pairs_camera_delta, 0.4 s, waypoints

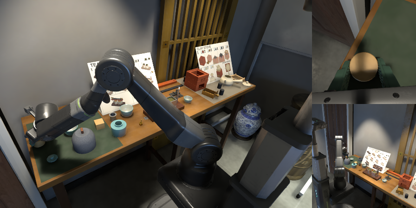R -537 161 831, -56 54 63, 39 -50 78, 46. Base. Camera 1472, 7 -82 -56

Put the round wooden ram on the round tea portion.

position x=+29 y=-38 z=-8 rotation rx=-0.4 ry=+0.1 rz=-0.2 grip=-10 | base forward=+0 left=+0 turn_left=+0.0
